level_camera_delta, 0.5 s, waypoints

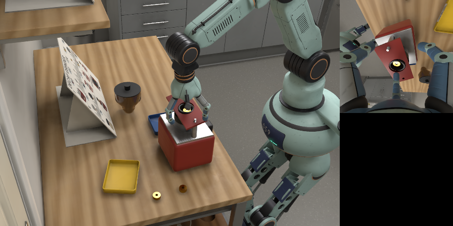R 74 763 991, 11 98 15, -89 3 46, 104, tips 0 -60 146, 52 30 147, -52 30 147. Base. Camera 1002, 1 61 79, 100 -2 0

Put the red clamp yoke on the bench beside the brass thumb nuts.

R512504506515577509500t500500500i500500500m500499500 B500500500
